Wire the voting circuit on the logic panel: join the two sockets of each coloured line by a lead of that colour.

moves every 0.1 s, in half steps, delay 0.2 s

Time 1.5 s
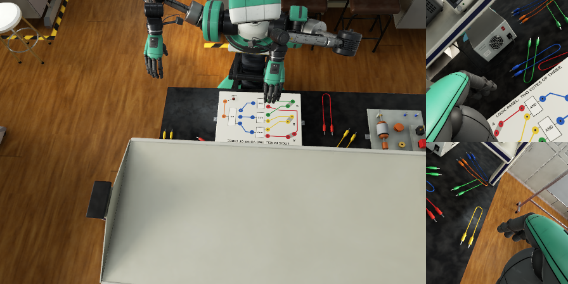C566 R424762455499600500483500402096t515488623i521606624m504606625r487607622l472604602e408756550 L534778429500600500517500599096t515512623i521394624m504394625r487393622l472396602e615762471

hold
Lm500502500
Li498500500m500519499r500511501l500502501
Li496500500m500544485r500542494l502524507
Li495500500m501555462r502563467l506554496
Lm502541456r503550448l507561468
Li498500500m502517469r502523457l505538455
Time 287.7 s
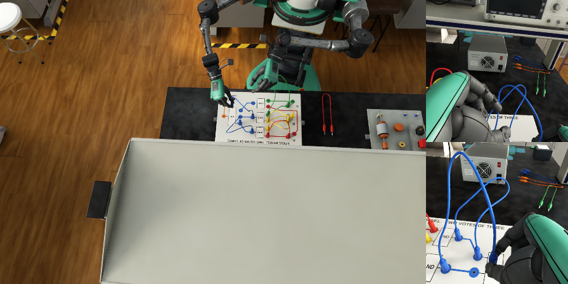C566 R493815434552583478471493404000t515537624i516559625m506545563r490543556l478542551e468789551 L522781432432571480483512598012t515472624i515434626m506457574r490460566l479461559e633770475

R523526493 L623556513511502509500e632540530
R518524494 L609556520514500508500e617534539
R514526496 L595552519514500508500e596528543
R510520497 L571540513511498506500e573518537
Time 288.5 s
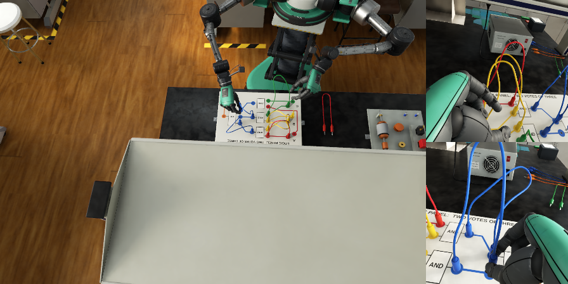C566 R502824431548585479472492404000t516537624i516559625m506545563r490543556l478542551e470792548 L564798435426567492490501599012t515472624i515434626m506457574r490460566l479461559e678781485

hold
hold
R500502500503502500500
R501504498506500499500
R501506498507500498500
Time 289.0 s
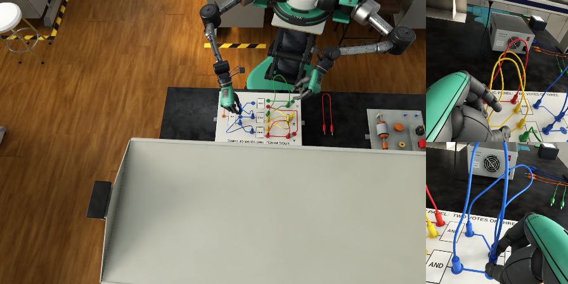C566 R502824431548585479472492404000t516537624i516559625m506545563r490543556l478542551e470792547 L565799435426567492490500599012t515472624i515434626m506457574r490460566l479461559e679781486

R501506498508500499500
R500506497508500499500 L500500500
R501506498506500499500
R500506500
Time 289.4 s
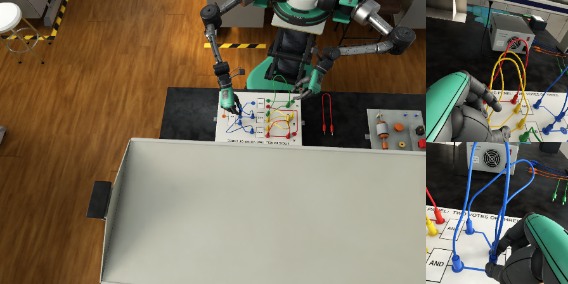C566 R502825430549585482471497404000t515537624i516559625m506545563r490543556l478542551e471792546 L565799435426567492490500599012t515472624i515434626m506457574r490460566l479461559e679781486

R500506500
R500506500
R500506500
R500506500e500496500
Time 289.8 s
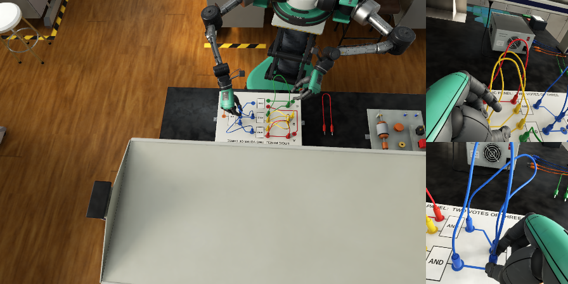C566 R502827430549586485471499404000t516537624i516559625m506545563r490543556l478542551e472792544 L565799435426567492490500599012t515472624i515434626m506457574r490460566l479461559e679781486

R500506500
R499504502
R500506503501500498500
R500506500
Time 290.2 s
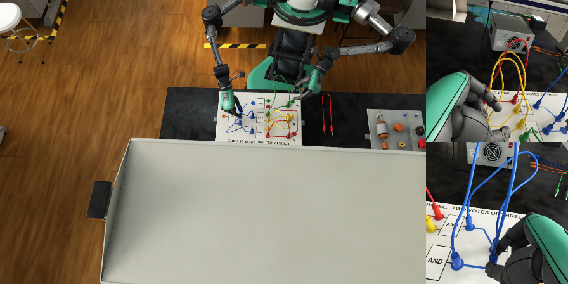C566 R502828430549586484471499404000t516537624i516559625m506545563r490543556l478542551e472792544 L565799435426567492490500599012t515472624i515434626m506457574r490460566l479461559e679781486

R500506500
hold
hold
R500504500t501527488i504476489
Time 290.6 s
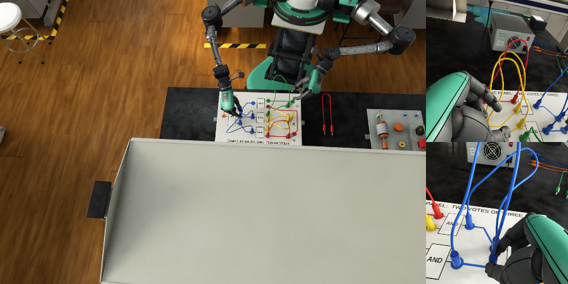C566 R502829430550585485471500404000t516537624i516559625m506545563r490543556l478542551e472792544 L565799435426567492490500599012t515472624i515434626m506457574r490460566l479461559e679781486

Rt503536481i507467482
R500504500t503536481
R500504500i505466481
R500506500t505535482
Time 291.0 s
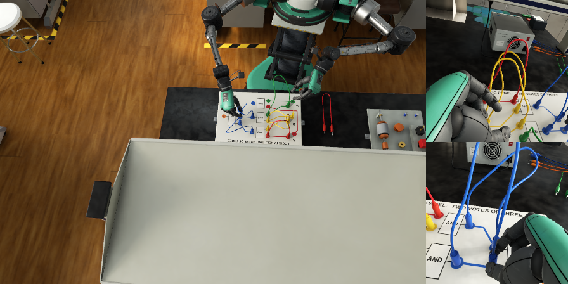C566 R502829430550585485471500404000t515538624i518559625m506545563r490543556l478542551e472792544 L565799435426567492490500599012t515472624i515434626m506457574r490460566l479461559e679781486

R500508500
R500510500
R500512500
R499512502
